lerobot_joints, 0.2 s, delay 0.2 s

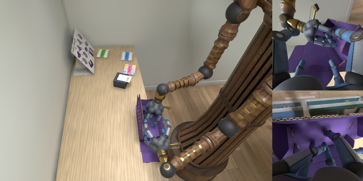R joints 8 1 -30 98 7 -78 -20, 590 -4 29, 28 24 -93, 70 62 37, 0, tips 0 28 160, 37 5 188, -1 37 190, -29 3 190. L joints -1 13 23 68 74 -109 -57, 588 113 139, -1 -99 -11, -73 8 -68, 155, tips 0 87 179, 87 0 179, 0 -87 179, -83 -2 180. Torso joints 560. Base. Camera 846 663 1107, -14 -67 -73, -99 16 5
{"right_j1.pos": 8.0, "right_j2.pos": 0.9, "right_j3.pos": -30.0, "right_j4.pos": 97.9, "right_j5.pos": 7.2, "right_j6.pos": -78.1, "right_j7.pos": -19.7, "right_grip.pos": 0, "right_thumb_x.pos": 0.0, "right_thumb_y.pos": 27.9, "right_thumb_z.pos": 160.2, "right_index_x.pos": 36.6, "right_index_y.pos": 4.9, "right_index_z.pos": 188.1, "right_middle_x.pos": -0.8, "right_middle_y.pos": 36.6, "right_middle_z.pos": 190.4, "right_ring_x.pos": -29.5, "right_ring_y.pos": 3.1, "right_ring_z.pos": 189.5, "left_j1.pos": -0.7, "left_j2.pos": 12.7, "left_j3.pos": 22.9, "left_j4.pos": 67.6, "left_j5.pos": 74.0, "left_j6.pos": -109.4, "left_j7.pos": -57.2, "left_grip.pos": 79, "left_thumb_x.pos": 0.0, "left_thumb_y.pos": 87.4, "left_thumb_z.pos": 178.9, "left_index_x.pos": 87.2, "left_index_y.pos": 0.3, "left_index_z.pos": 178.6, "left_middle_x.pos": -0.2, "left_middle_y.pos": -87.0, "left_middle_z.pos": 178.6, "left_ring_x.pos": -83.3, "left_ring_y.pos": -2.2, "left_ring_z.pos": 179.6, "t1.pos": 560.2, "forward.pos": 0.0, "left.pos": 0.0, "turn_left.pos": 0.0}

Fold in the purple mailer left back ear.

{"right_j1.pos": 7.6, "right_j2.pos": -2.2, "right_j3.pos": -29.8, "right_j4.pos": 105.8, "right_j5.pos": 5.6, "right_j6.pos": -82.0, "right_j7.pos": -19.4, "right_grip.pos": 0, "right_thumb_x.pos": 0.0, "right_thumb_y.pos": 28.7, "right_thumb_z.pos": 159.1, "right_index_x.pos": 34.2, "right_index_y.pos": 4.4, "right_index_z.pos": 189.8, "right_middle_x.pos": -0.8, "right_middle_y.pos": 33.9, "right_middle_z.pos": 189.2, "right_ring_x.pos": -36.2, "right_ring_y.pos": 2.7, "right_ring_z.pos": 190.8, "left_j1.pos": -0.5, "left_j2.pos": 14.0, "left_j3.pos": 22.9, "left_j4.pos": 65.4, "left_j5.pos": 73.5, "left_j6.pos": -109.8, "left_j7.pos": -54.2, "left_grip.pos": 79, "left_thumb_x.pos": 0.0, "left_thumb_y.pos": 87.5, "left_thumb_z.pos": 178.9, "left_index_x.pos": 87.6, "left_index_y.pos": 0.3, "left_index_z.pos": 178.5, "left_middle_x.pos": -0.2, "left_middle_y.pos": -87.4, "left_middle_z.pos": 178.5, "left_ring_x.pos": -96.9, "left_ring_y.pos": 7.0, "left_ring_z.pos": 176.8, "t1.pos": 559.8, "forward.pos": 0.0, "left.pos": 0.0, "turn_left.pos": 0.0}
